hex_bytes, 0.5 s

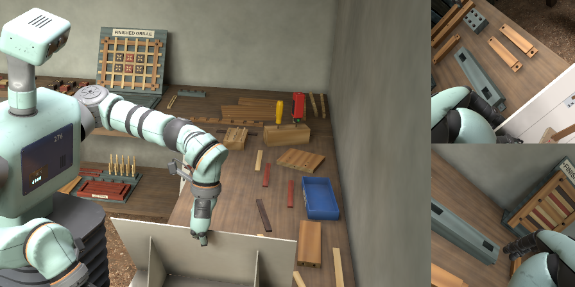R -181 671 654, 0 100 0, 91 0 -40, 81, tips 13 -10 103, 18 89 104, 3 90 105. L -23 642 925, 4 87 50, 7 -50 86, 0, tips 12 -32 104, 17 -41 105, 2 -43 105. Base. Camera 893, 1 41 91, 100 -2 0

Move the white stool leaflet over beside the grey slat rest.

8008008008008008000008008008008008008008008008008017F7838800800800F137C996889F8186E987D7F3781827800800800
